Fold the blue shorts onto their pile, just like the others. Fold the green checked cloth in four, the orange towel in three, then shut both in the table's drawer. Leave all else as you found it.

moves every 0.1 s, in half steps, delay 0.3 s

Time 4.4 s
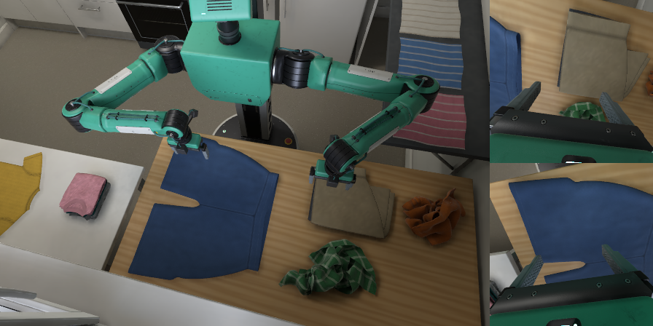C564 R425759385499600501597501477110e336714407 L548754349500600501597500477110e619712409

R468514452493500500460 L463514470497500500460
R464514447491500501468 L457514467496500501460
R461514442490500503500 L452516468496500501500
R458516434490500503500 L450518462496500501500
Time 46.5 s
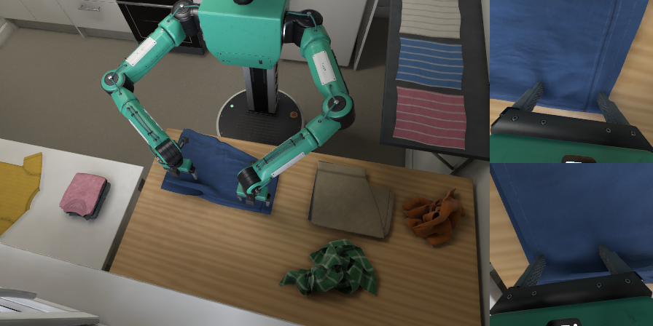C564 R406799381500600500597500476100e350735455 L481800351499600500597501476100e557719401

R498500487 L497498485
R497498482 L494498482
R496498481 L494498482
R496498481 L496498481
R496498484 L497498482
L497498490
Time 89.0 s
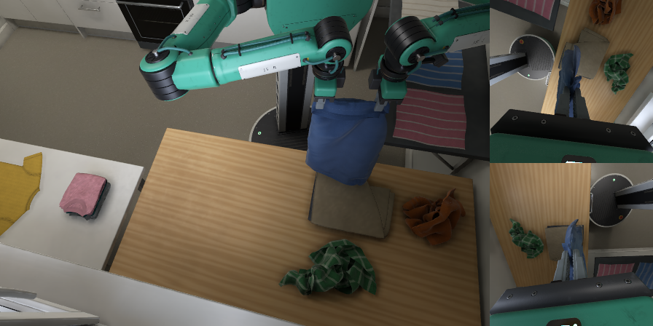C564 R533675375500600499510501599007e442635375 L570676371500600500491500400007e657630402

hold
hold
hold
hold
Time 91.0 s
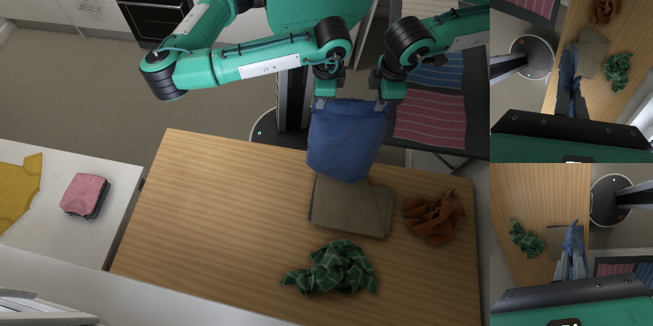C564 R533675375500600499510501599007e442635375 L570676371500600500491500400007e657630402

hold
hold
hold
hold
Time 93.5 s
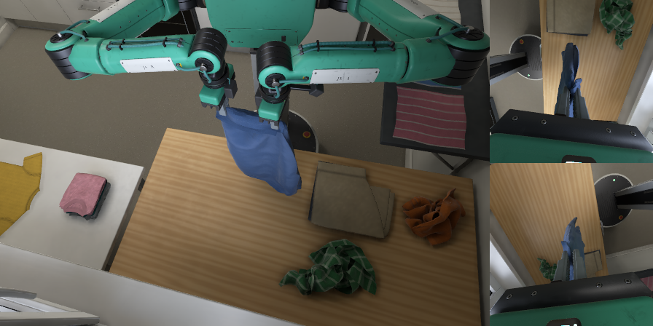C564 R464676375500600499536501593007e377635398 L499676361501600500465500406007e592629368

hold
hold
hold
hold
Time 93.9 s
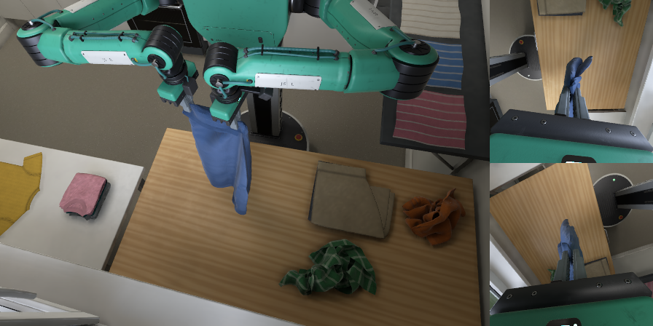C564 R444676378500600499543501590007e360635408 L478676362501600500458500409007e572630362

hold
hold
hold
hold
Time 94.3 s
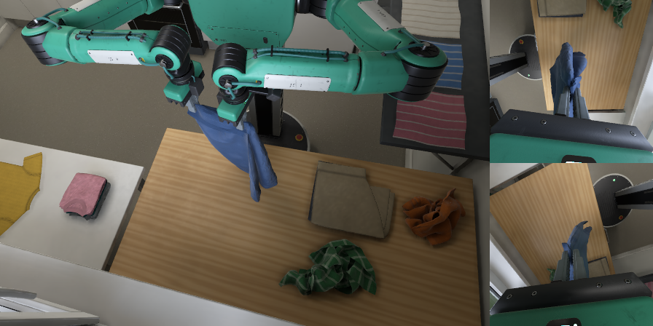C564 R447675378499600499542501591007e360635408 L481676362500600500458500409007e572630362

hold
hold
hold
R498500504 L498500504
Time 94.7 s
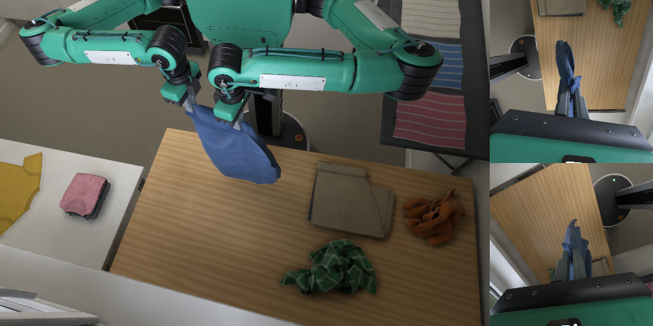C564 R446675378500600499543501590007e360635408 L480676362500600500458500409007e572630362

R500512503e500516500 L500510503e497516500
R501528502e500534500 L502528503e497532500
R501542502e502548499 L501542502e499546498
R501548502e499550498 L501548502e499550498
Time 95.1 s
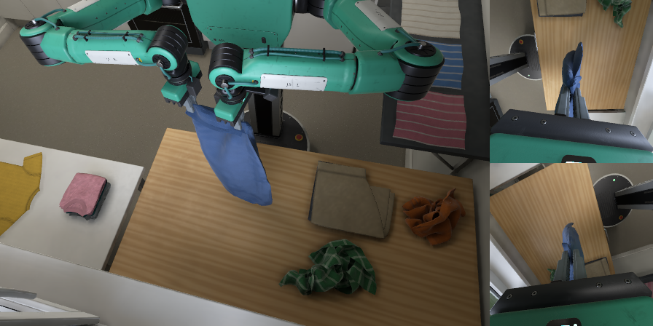C564 R446676378500600499542501591007e360635408 L480676362500600500458500409007e572630362

R500550503e499550498 L500548503e499550498
R501542504e500546500 L500542503e499546498
R501526504e502536499 L501526504e497536500
hold
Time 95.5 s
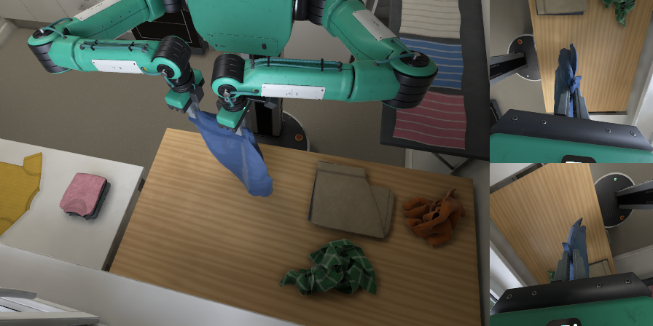C564 R446684378500600499542501591007e360643408 L480685362500600500458500409007e572638362

hold
hold
hold
R500500503
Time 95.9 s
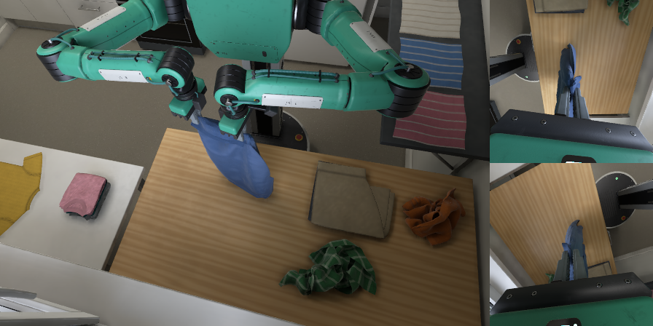C564 R446690378500600499543501591007e360650408 L480691362500600500458500409007e572645362

hold
hold
hold
hold
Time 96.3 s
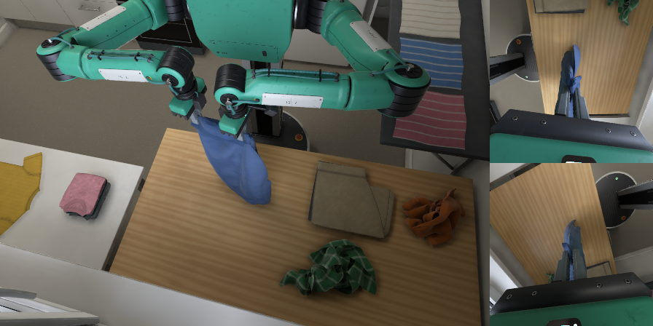C564 R446690378500600499543501591007e360650408 L480691362500600500458500409007e572644362

R501498509500500500500 L503498510500500500500
R502498516500498500500 L502498520500498500500
R503498528500494500500 L506498533500494500500
R503498535500492500500 L508498541500494500500
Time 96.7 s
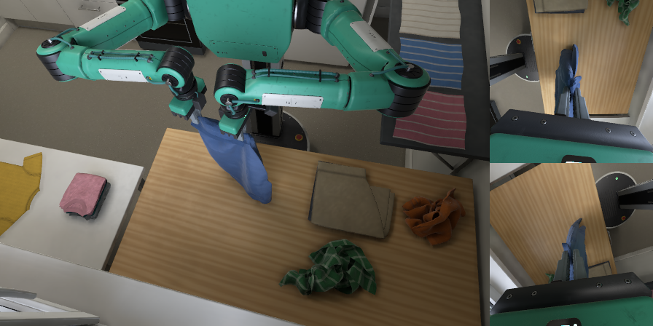C564 R446690378500600499542501591007e360650408 L480691362500600500458500409007e572644362

R504500539500492500500 L509498547500494500500
R504500539502494499500 L509500550500492500500
R505500541502494499500 L509500550500492500500
R505502541500492500500 L509502550500492500500
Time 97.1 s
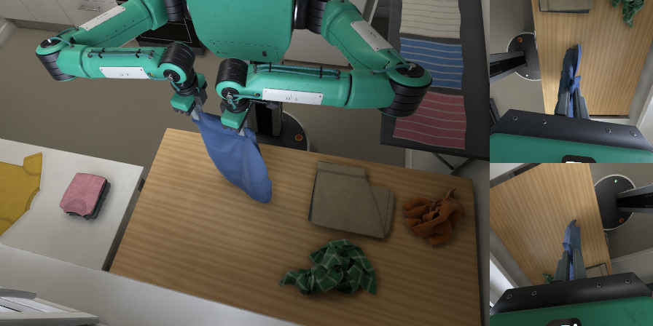C564 R447690382500600499539501592007e359650409 L481691368500600500461500408007e573644362

R505502541500492500500 L509502550500494500500e498490504
R506502543500492500500 L509502550500494500500
R506502543500492500500 L507500551500494500500
R508502541502494499500e497498502 L509502550502492499500
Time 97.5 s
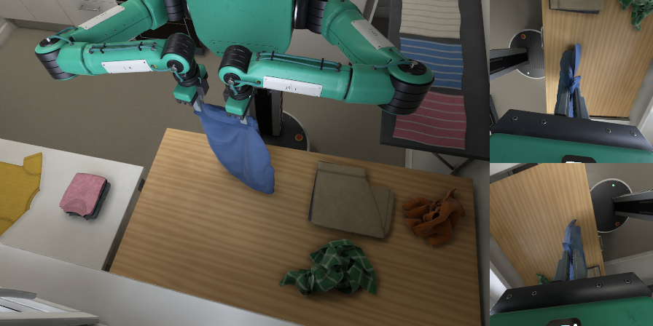C564 R447691390500600500534500594007e358650409 L483692378500600500467499406007e574643363

R508506541502494499500e497498502 L509506550502492499500
R505508541500494500500 L509508550500494500500
R505508538501494502500 L507508544500496500500
R506508533500494500500 L507508537500496500500
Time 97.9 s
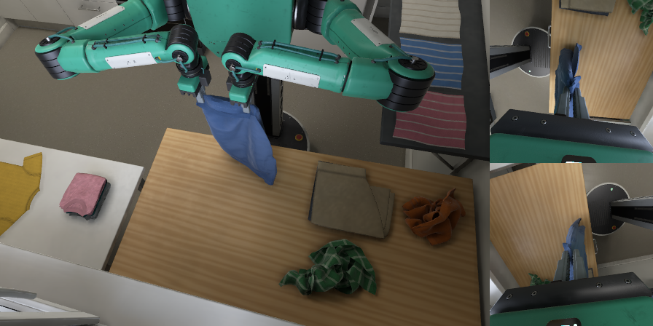C564 R448692399500600500529500596007e358650410 L484692388500600500471500404007e573641363

R506508525500496500500 L505508528500496500500
R503504518 L505506521
R503502510 L502500513500498500500
R502500506500498500500
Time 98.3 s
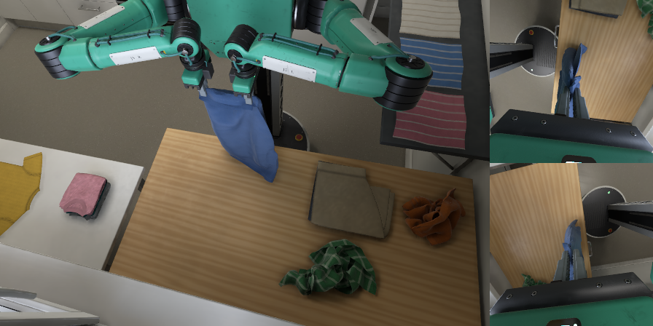C564 R450694406500600500524500597007e358650410 L486694397500600500475500403007e571640363

hold
L501498502
hold
hold
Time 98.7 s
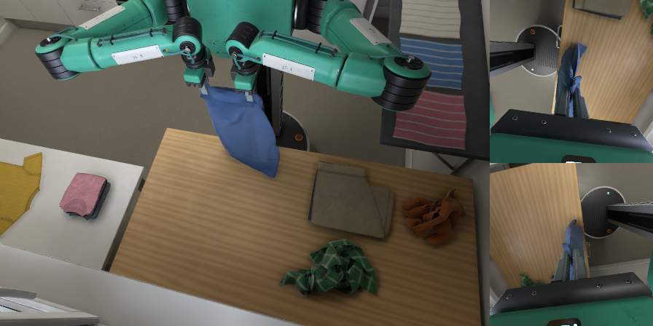C564 R450695408500600500524500597007e358650409 L486695399500600500476500403007e571640363

hold
hold
hold
hold
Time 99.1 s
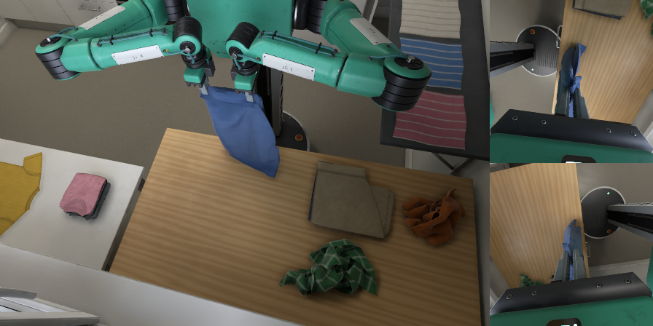C564 R450695408500600500523500597007e358650409 L486695399500600500476500403007e571640363

hold
hold
hold
hold
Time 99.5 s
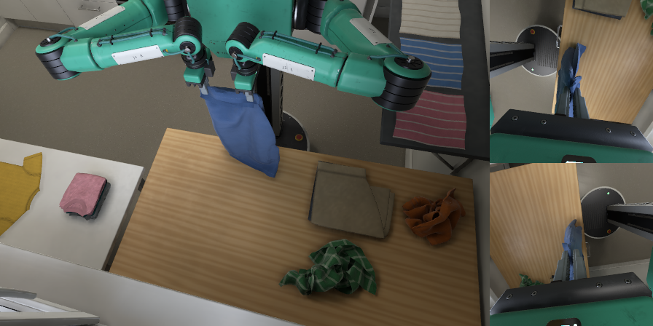C564 R450695408500600500523500597007e358650409 L486695399500600500476500403007e571640363

hold
hold
hold
hold
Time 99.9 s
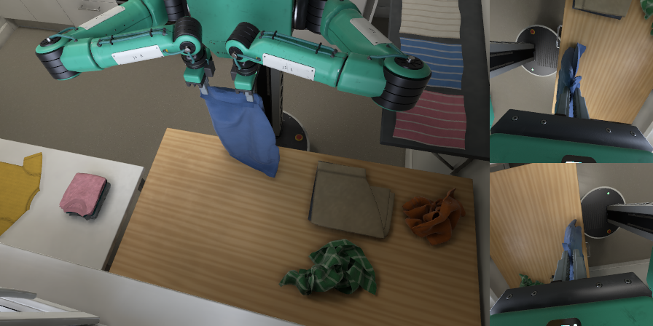C564 R450695408500600500523500597007e358650409 L486695399500600500476500403007e571640363

hold
R500490507 L501492509
R502482513 L502484513500498500500
R504474516 L504474519
R506466518 L505466521
R504458516 L504458516
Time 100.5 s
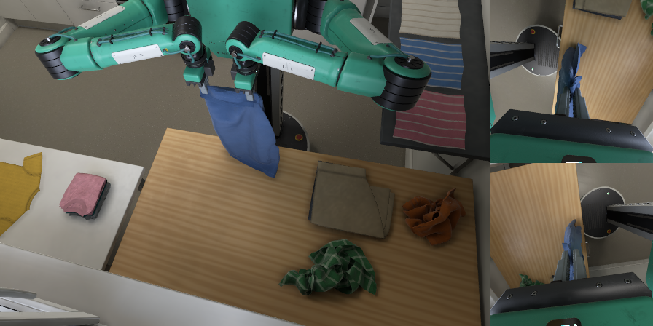C564 R450694409500600500523500597007e358650409 L486695400500600500476500403007e571640363

R503460510 L504460509
R498482494 L500482493e508492504
R495508479 L495508479
R492524469 L492524469
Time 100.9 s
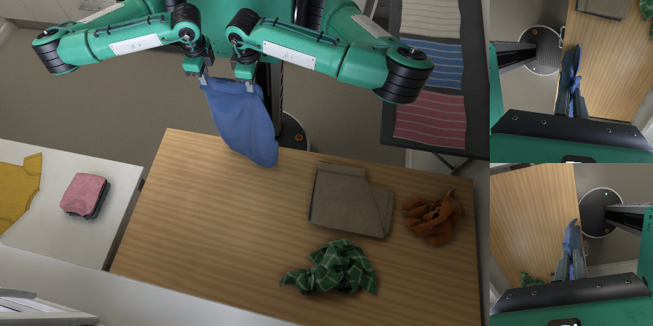C564 R451687412500600500523500597007e359645410 L487688403500600500477500403007e570636364

R491528467 L491528467
R491528467 L493528466
R492526469 L492526469
R493524466 L493524466
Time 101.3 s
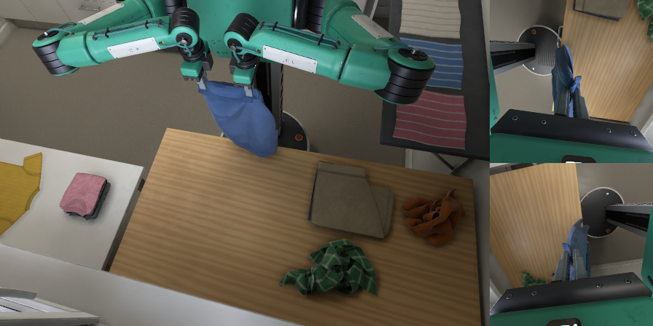C564 R450689407500600500523500597007e359647410 L486690398500600500477500403007e571636364

R492524464 L493522466
R492526464 L492524464
R491526467e492518503 L492526464
R492528469e494518502 L491526467
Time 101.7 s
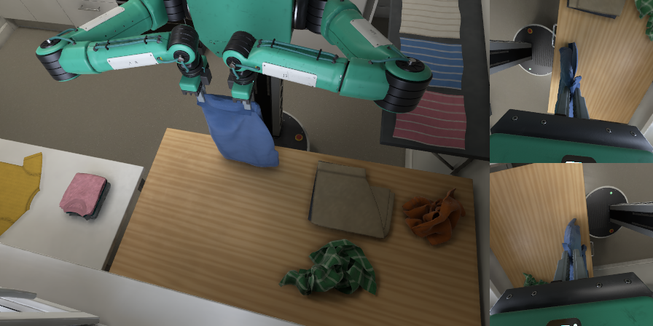C564 R448695399500600500523500597007e357652410 L484696390500600500477500403007e572642363

R492526469e496520501 L492526469
R492528469e496520501 L492528469
R492528469 L492528469
R492528469 L492528469
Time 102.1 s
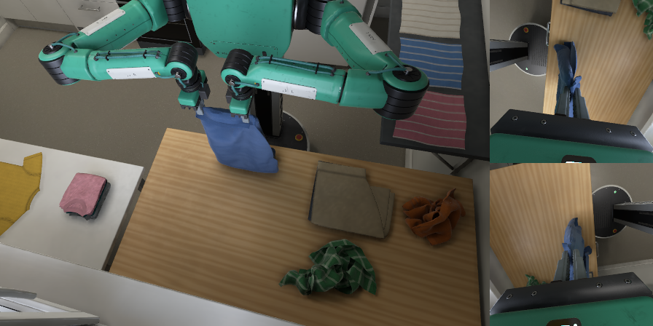C564 R446701391500600500523500597007e356656410 L482701383500600500477500403007e572646362

R492530469 L493530470
R492530469 L493528470e498516497
R493530470 L493528470e498514497
R495530472 L493530470e495518496
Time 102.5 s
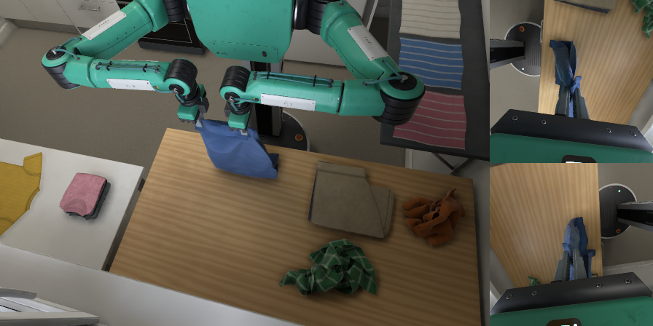C564 R444707384500600500523500597007e356660410 L481708376500600500477500403007e572651361

R493532470 L492532471e496522495
R492532471 L493532470e492520496
R492532471 L493532470
R494532475 L493532473
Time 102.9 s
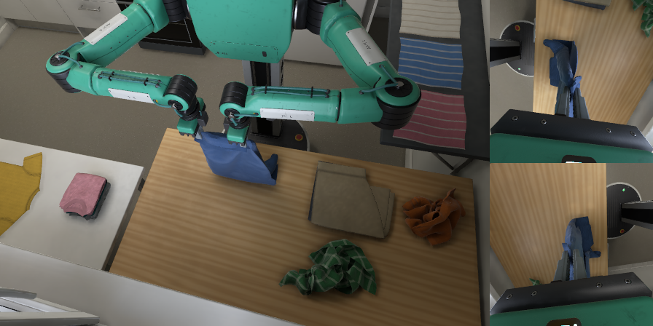C564 R443714377500600501523499597007e356664410 L479715369500600500477500403007e571654360

R493532473 L494532475
R494530477 L495528476
R496526481 L495524479
R497518485 L497518485
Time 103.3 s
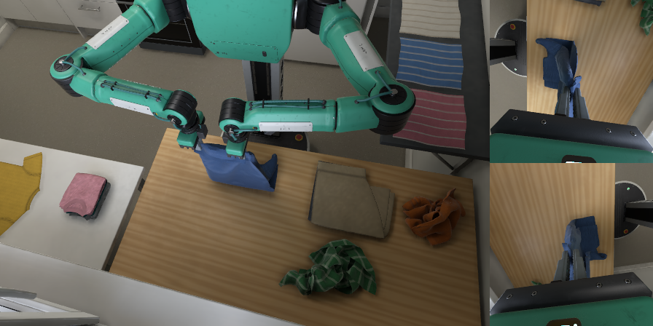C564 R441721371500600501523499597007e356668409 L477722362500600500477500403007e570658359

R499512491 L499514491
R500506497
hold
R500498503
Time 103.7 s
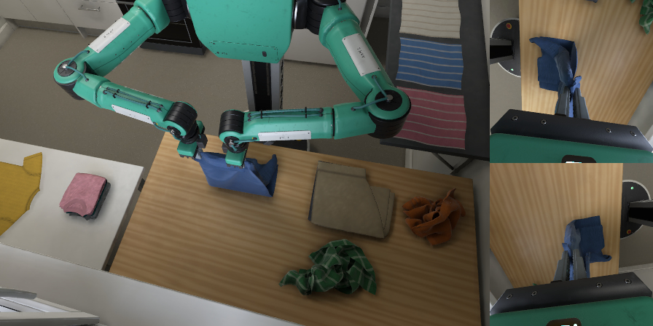C564 R440727367500600501523499597007e357671409 L477727358500600500477500403007e569662359

hold
hold
hold
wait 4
R501496502
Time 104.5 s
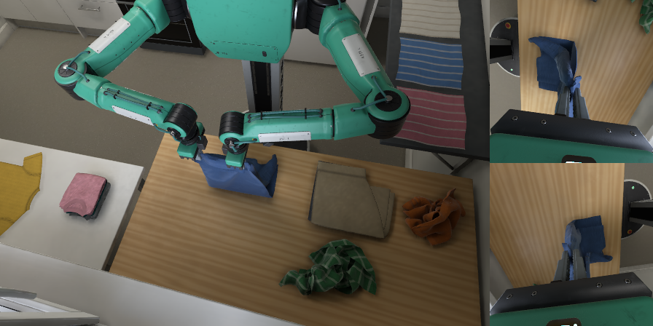C564 R440727366500600500523500597007e357672409 L476728358500600500477500403007e569662359

hold
Re499500498 Le500504500
L501496502
Re500512500 Le498508501
hold
R500498503e502518499 L500498503e500518500
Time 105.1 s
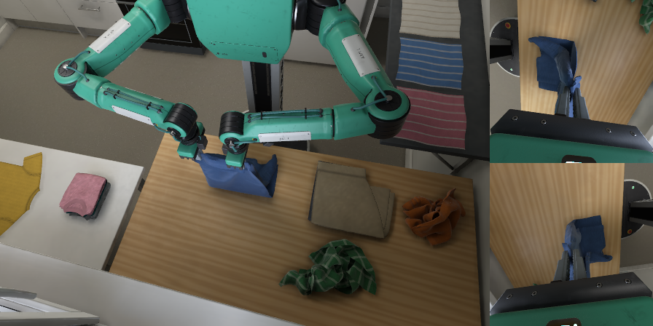C564 R440728366500600500523500597007e357672408 L476728358500600500477500403007e569662359

Re502518499 Le500518503
Re502524499 Le500524503
Re502520499 Le501522502
Re503520498 Le500522503
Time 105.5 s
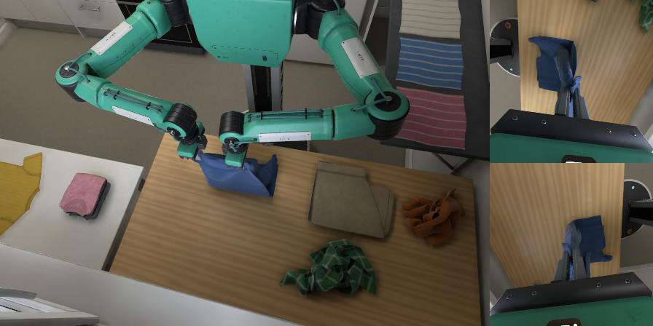C564 R440727366500600500523500597007e357673408 L476728358500600500477500403007e569664359

Re503522498 Le500522503
Re503524498 L501498504e500526503
Re503524498 Le500526503
Re503524498 Le498524504
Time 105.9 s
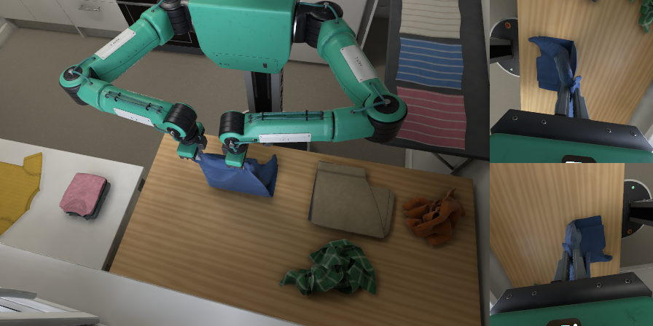C564 R440727366500600500523500597007e357678408 L476728358500600500477500403007e569668360

Re504524499 Le498524504
Re506524498 Le498524504
Re506524498 Le497524502
Re506522498 Le497524502
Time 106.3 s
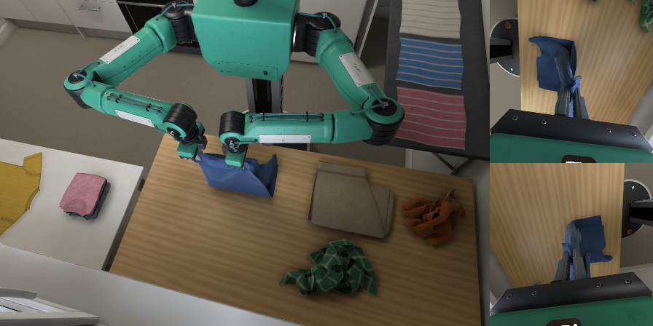C564 R440727366500600500523500597007e358682408 L476728358500600500477500403007e569673360

Re504520499 Le497522502
R501500502e504520499 Le497522502
Re504518499 Le497518502
Re504516499 L501500504e497516502
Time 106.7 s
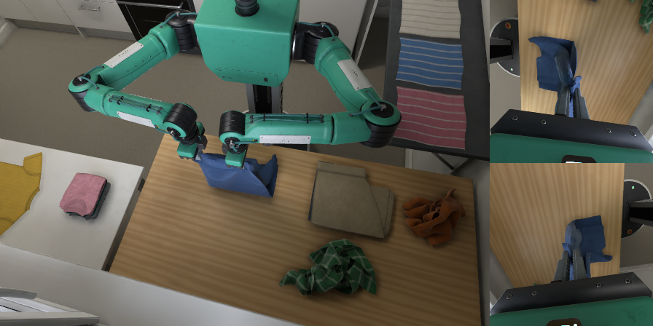C564 R440727366500600500523500597007e359687408 L476728358500600500477500403007e569678361

Le498514501
R500500503e502512499 Le497512500
Re502510499 Le497510500
L501500502
